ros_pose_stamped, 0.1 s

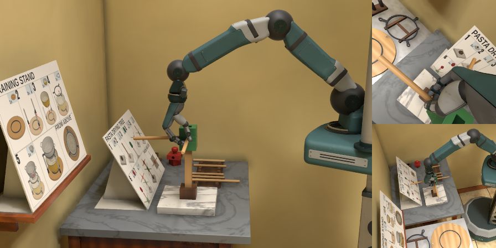R 513 298 254, -52 -25 -82, 74 36 -57, 7, tips 15 34 124, 22 56 125, 3 57 125. Base. Camera -389 1697 754, 52 -81 -26, -84 -54 0
pose: {position: {x: 0.5128, y: 0.2978, z: 0.2538}, orientation: {x: -0.505, y: -0.809, z: 0.255, w: 0.161}}
gripper: {position: 0.0075}
thumb: {thumb_x: 0.0146, thumb_y: 0.0341, thumb_z: 0.1243}
index: {index_x: 0.0215, index_y: 0.0559, index_z: 0.1254}
middle: {middle_x: 0.0034, middle_y: 0.0573, middle_z: 0.1254}
base: {forward: 0.0000, left: 0.0000, turn_left: 0.000}

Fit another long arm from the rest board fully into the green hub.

pose: {position: {x: 0.5134, y: 0.2954, z: 0.2538}, orientation: {x: -0.505, y: -0.809, z: 0.255, w: 0.161}}
gripper: {position: 0.0000}
thumb: {thumb_x: 0.0156, thumb_y: 0.0462, thumb_z: 0.1205}
index: {index_x: 0.0202, index_y: 0.0480, index_z: 0.1224}
middle: {middle_x: 0.0037, middle_y: 0.0525, middle_z: 0.1235}
base: {forward: 0.0001, left: 0.0000, turn_left: 0.000}
